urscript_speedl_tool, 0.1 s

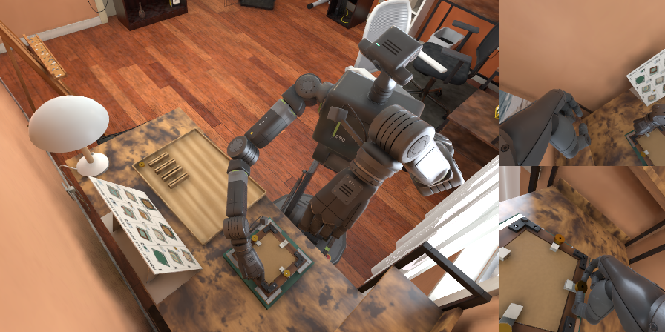R 103 1090 330, 0 100 0, 56 0 -83, 10, tips 17 29 107, 18 64 108, 7 45 63, -10 42 57, -22 41 51. L 175 524 258, 0 100 0, 75 0 66, 6, tips 17 -32 106, 18 -62 108, 6 -43 74, -10 -41 66, -22 -39 59. Base. Camera 1145, 7 81 59, 100 -8 0

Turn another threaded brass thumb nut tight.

speedl(in_tool([-0.002, -0.005, 0.001, 0.03, 0.01, 1.64]), a=5) # right
rq_move(255) # right
set_thumb([0.004, 0.012, -0.009]) # right
set_index([0.003, -0.014, -0.009]) # right
set_middle([0.000, 0.000, 0.000]) # right
set_ring([0.003, 0.010, -0.010]) # right
set_little([0.000, 0.000, 0.000]) # right
speedl(in_tool([0.000, 0.000, 0.000, 0.00, 0.00, 0.00]), a=5) # left
rq_move(240) # left
set_thumb([0.000, 0.000, 0.000]) # left
set_index([0.000, 0.000, 0.000]) # left
set_middle([0.000, 0.000, 0.000]) # left
set_ring([0.000, 0.000, 0.000]) # left
set_little([0.000, 0.000, 0.000]) # left
set_base([0.000, 0.000, 0.00])
